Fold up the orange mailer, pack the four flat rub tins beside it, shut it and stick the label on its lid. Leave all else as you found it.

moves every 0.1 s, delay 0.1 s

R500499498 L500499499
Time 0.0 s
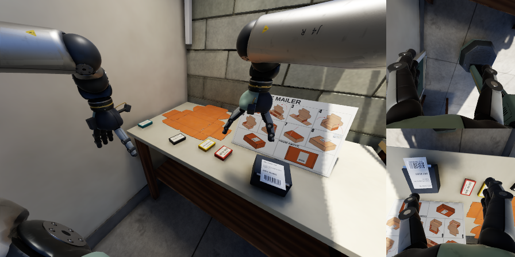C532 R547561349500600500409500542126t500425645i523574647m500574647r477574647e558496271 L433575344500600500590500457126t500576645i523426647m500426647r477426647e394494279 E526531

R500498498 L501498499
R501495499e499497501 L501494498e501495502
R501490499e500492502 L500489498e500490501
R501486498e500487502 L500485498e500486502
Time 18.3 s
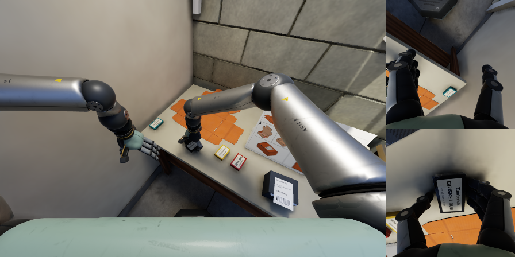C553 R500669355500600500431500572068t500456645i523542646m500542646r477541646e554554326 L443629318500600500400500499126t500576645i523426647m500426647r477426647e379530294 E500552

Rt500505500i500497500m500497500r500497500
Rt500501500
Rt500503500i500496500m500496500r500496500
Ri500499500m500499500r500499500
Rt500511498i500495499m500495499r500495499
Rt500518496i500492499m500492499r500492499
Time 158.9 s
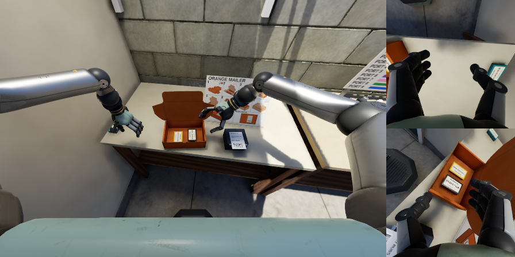C553 R520628365429570494455461580075t500453645i523545647m500545647r477546647e611563308 L416642359500600500401500516081t500550645i523452647m500451647r477451647e381544299 E500552

R518481502488526521500
R516480504488527521500
R515478505488526521500
R514478507488526521500
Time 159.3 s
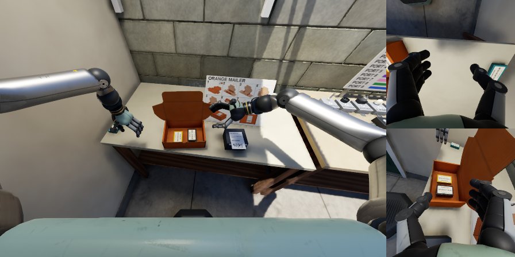C553 R528619367412546515502472596075t500453645i523545647m500545647r477546647e627574290 L415642360500600500401500516081t500550645i523452647m500451647r477451647e380544299 E500552

R512477508487527521500e516511467
R510478508488524519500
R506486504493515512500
R502495500498506505500
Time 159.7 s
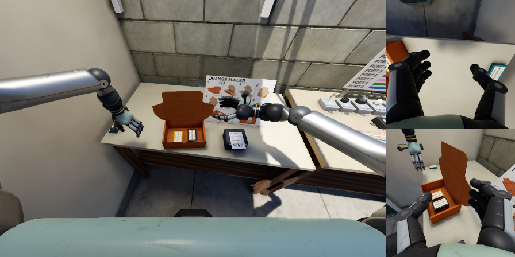C553 R533609371412526541541495591075t500453645i523545647m500545647r477546647e634578276 L415642360500600500401500516081t500550645i523452647m500451647r477451647e381544299 E500552

hold
hold
R499500499
hold
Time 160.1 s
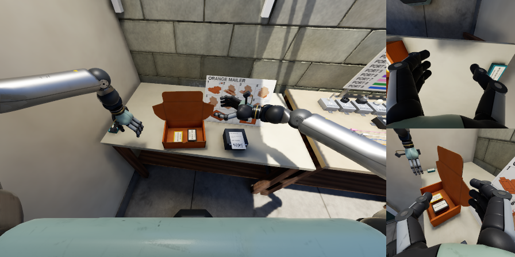C553 R534609372413524543544497590075t500453645i523545647m500545647r477546647e635579274 L415642360500600500401500516081t500550645i523452647m500451647r477451647e381544299 E500552

R499500498
R499501499
R499501499
hold
hold
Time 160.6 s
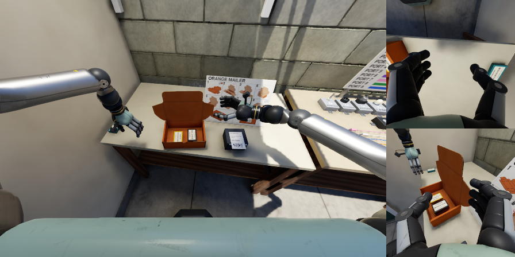C553 R533610372413524543543497590075t500453645i523545647m500545647r477546647e635579274 L415642360500600500401500516081t500550645i523452647m500451647r477451647e381544299 E500552

B501500500
B507499497
B518497492
B525495488
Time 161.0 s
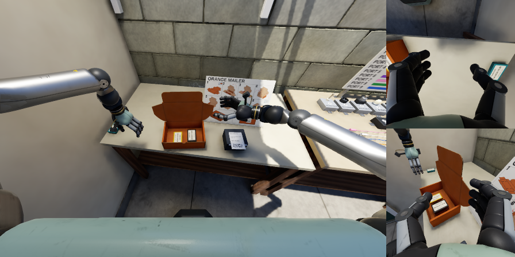C552 R533609372413524543543496590075t500453645i523545647m500545647r477546647e635579275 L416642360500600500401500516081t500550645i523452647m500451647r477451647e381544300 E500552

B522495490
B512497494
hold
hold
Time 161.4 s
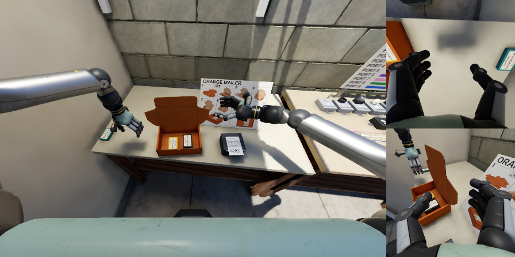C553 R533611370413524543543498590075t500453645i523545647m500545647r477546647e634579271 L415643358500600499401500516081t500550645i523452647m500451647r477451647e380544296 E500552

hold
hold
hold
hold
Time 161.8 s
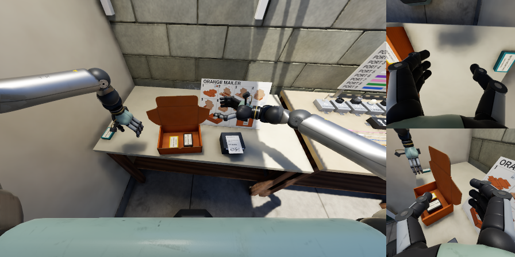C552 R533610372413524543543497590075t500453645i523545647m500545647r477546647e635579275 L416642360500600500401500516081t500550645i523452647m500451647r477451647e381544300 E500552

hold
hold
hold
Rt500501500i500499500m500499500r500499500 L476500505
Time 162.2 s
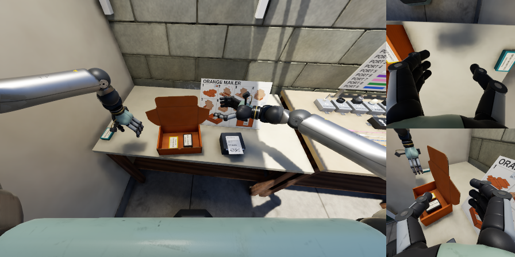C553 R533610371413524543543497590075t500453645i523545647m500545647r477546647e635579274 L415642360500600500401500516081t500550645i523452647m500451647r477451647e381544299 E500552

Rt500505500i500495500m500496500r500495500 L452501513500499500500
Rt500508500i500492500m500492500r500492500 L443501516
Rt500511500i500489500m500489500r500489500 L443500515500499500500
Rt500511500i500489500m500488500r500488500 L444500514501499500500
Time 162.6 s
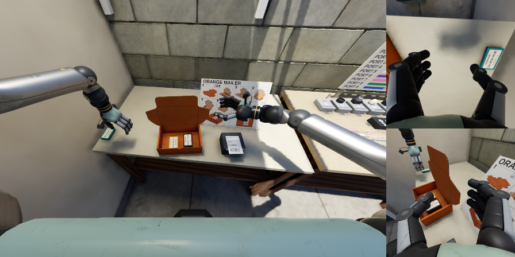C553 R533610372413524543543497590066t500457645i523540647m500541647r477540647e635579274 L396643365500600500401500515081t500550645i523452647m500451647r477451647e379545298 E500552

Rt500511500i500488500m500488500r500488500 L447501514501499500500e508503509
Rt500512500i500488500m500488500r500488500 L451506513501499501500e516508515
Rt500502500i500499500m500498500r500499500 L456512512e518513519
Rt500509498i500495499m500495499r500495499 L466520508
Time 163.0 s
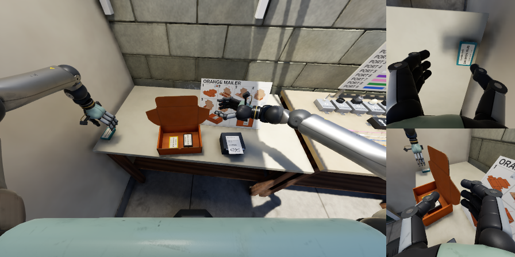C553 R533610372413524543543497590040t500469645i523527647m500527647r477527647e635579274 L373645372501600500401501514081t500550645i523452647m500451647r477451647e382547301 E500552

Rt500503500i500497500m500497500r500497500 L474522506
Rt500505500m500496500 L486514502
Rt500507498i500496499m500496499r500497499 L496503500
Rt500501500i500499500m500499500r500499500
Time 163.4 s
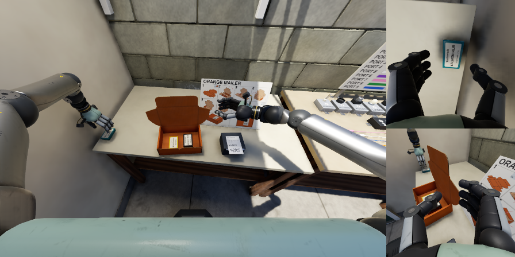C553 R533610371413524543543497590032t500474645i523524647m500524647r477524647e635579273 L364653374500600500401500514081t500550645i523452647m500451647r477451647e389555307 E500552

Rt500502500i500498500m500498500r500498500
Rt500499501i500500501m500500501r500500501 L501499498500499500500
hold
R501499500m500501500
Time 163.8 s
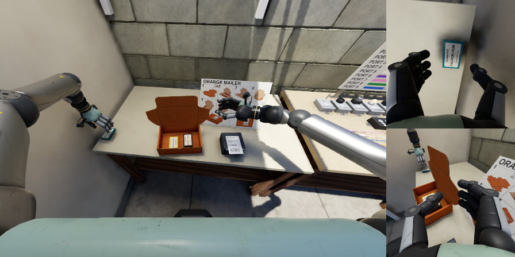C553 R533610372413524543543497590029t500476645i523523647m500522647r477523647e635579274 L364653375500600500401500513081t500550645i523452647m500451647r477451647e389555307 E500552

hold
hold
hold
L501512501500502500500t500495500i500503500m500503500r500503500
L501526503500503500500t500491500i500506500m500507500r500507500
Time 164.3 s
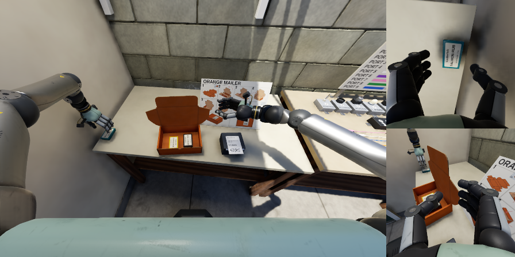C553 R533610372413524543543497590030t500475645i523523647m500523647r477523647e635579274 L364653375500600500401500513081t500550645i523452647m500451647r477451647e389555307 E500552

L501532502500503501500t500488500i500510500m500510500r500510500
L501529501t500490500i500511500m500511500r500511500
L500522499t500492500i500512500m500512500r500512500
L500514498501500500500t500496500i500505500m500505500r500505500
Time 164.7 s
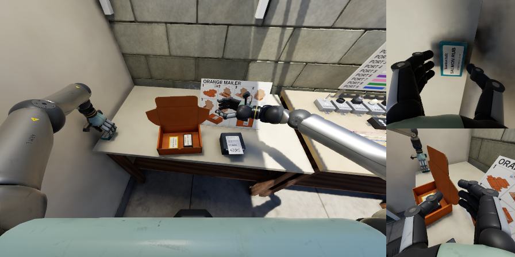C553 R533610372413524543543497590030t500475645i523523647m500523647r477523647e635579274 L364666376500600499401500516062t500540645i523460647m500460647r477460647e398567311 E500552

L501506497t500501500i500505500m500505500r500505500
R500499499 Lt500495499i500502499m500502499r500502499
Lt500487498i500506499m500506499r500505499
Lt500479495i500508498m500508498r500508498
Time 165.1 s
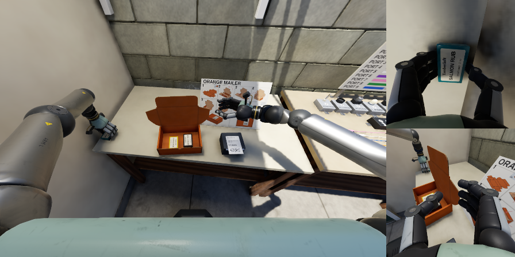C553 R533610372413524543543497590030t500475645i523523647m500523647r477523647e635579274 L364670376500600500401500517054t500538645i523466647m500467647r477467647e400571312 E500552

Lt500481496r500509499
Lt500481496i500510498m500510498r500510498
Lt500483497m500510499
Lt500485497i500509499m500509499r500509499
hold
Lt500486498i500508499m500508499r500508499
L501498497
L501497497t500487498i500507499m500507499r500507499
